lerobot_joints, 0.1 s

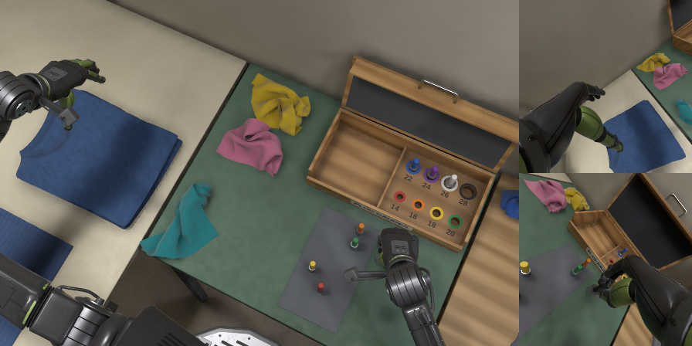R joints 45 55 -39 120 56 -78 27, 470 -218 971, 0 0 -100, 93 37 0, 3, tips 15 38 123, 24 56 125, 6 56 125, -10 43 56, -22 42 51. L joints 3 109 24 97 104 -77 15, 421 449 1226, 0 0 -100, -100 -1 0, 96, tips 15 12 123, 21 -106 124, 4 -106 125, -13 -107 122, -28 -104 102. Torso joints 432. Base. Camera 84 -174 2371, 29 19 -94, 45 -89 -4
{"right_j1.pos": 44.9, "right_j2.pos": 54.7, "right_j3.pos": -38.7, "right_j4.pos": 119.7, "right_j5.pos": 56.3, "right_j6.pos": -78.4, "right_j7.pos": 27.1, "right_grip.pos": 4, "right_thumb_x.pos": 15.4, "right_thumb_y.pos": 37.9, "right_thumb_z.pos": 123.4, "right_index_x.pos": 23.6, "right_index_y.pos": 56.2, "right_index_z.pos": 124.8, "right_middle_x.pos": 6.1, "right_middle_y.pos": 56.3, "right_middle_z.pos": 125.0, "right_ring_x.pos": -10.1, "right_ring_y.pos": 42.7, "right_ring_z.pos": 55.9, "right_little_x.pos": -21.9, "right_little_y.pos": 41.8, "right_little_z.pos": 51.1, "left_j1.pos": 3.1, "left_j2.pos": 108.8, "left_j3.pos": 23.7, "left_j4.pos": 97.2, "left_j5.pos": 104.1, "left_j6.pos": -76.9, "left_j7.pos": 15.2, "left_grip.pos": 100, "left_thumb_x.pos": 15.0, "left_thumb_y.pos": 12.0, "left_thumb_z.pos": 123.1, "left_index_x.pos": 21.1, "left_index_y.pos": -105.6, "left_index_z.pos": 124.2, "left_middle_x.pos": 4.0, "left_middle_y.pos": -106.2, "left_middle_z.pos": 125.3, "left_ring_x.pos": -12.6, "left_ring_y.pos": -106.9, "left_ring_z.pos": 121.5, "left_little_x.pos": -28.2, "left_little_y.pos": -104.4, "left_little_z.pos": 102.2, "t1.pos": 432.5, "forward.pos": 0.0, "left.pos": 0.0, "turn_left.pos": 0.0}

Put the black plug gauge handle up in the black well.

{"right_j1.pos": 46.9, "right_j2.pos": 52.7, "right_j3.pos": -38.9, "right_j4.pos": 112.8, "right_j5.pos": 54.4, "right_j6.pos": -78.1, "right_j7.pos": 26.2, "right_grip.pos": 0, "right_thumb_x.pos": 16.3, "right_thumb_y.pos": 50.6, "right_thumb_z.pos": 118.6, "right_index_x.pos": 21.8, "right_index_y.pos": 48.3, "right_index_z.pos": 121.8, "right_middle_x.pos": 5.9, "right_middle_y.pos": 48.4, "right_middle_z.pos": 121.0, "right_ring_x.pos": -10.6, "right_ring_y.pos": 42.3, "right_ring_z.pos": 56.4, "right_little_x.pos": -21.3, "right_little_y.pos": 41.1, "right_little_z.pos": 51.3, "left_j1.pos": 3.1, "left_j2.pos": 108.7, "left_j3.pos": 23.7, "left_j4.pos": 97.2, "left_j5.pos": 104.1, "left_j6.pos": -77.0, "left_j7.pos": 15.2, "left_grip.pos": 100, "left_thumb_x.pos": 15.0, "left_thumb_y.pos": 12.0, "left_thumb_z.pos": 123.1, "left_index_x.pos": 21.1, "left_index_y.pos": -105.6, "left_index_z.pos": 124.2, "left_middle_x.pos": 4.0, "left_middle_y.pos": -106.2, "left_middle_z.pos": 125.3, "left_ring_x.pos": -12.6, "left_ring_y.pos": -106.9, "left_ring_z.pos": 121.5, "left_little_x.pos": -28.2, "left_little_y.pos": -104.4, "left_little_z.pos": 102.2, "t1.pos": 432.5, "forward.pos": 0.0, "left.pos": 0.0, "turn_left.pos": 0.0}
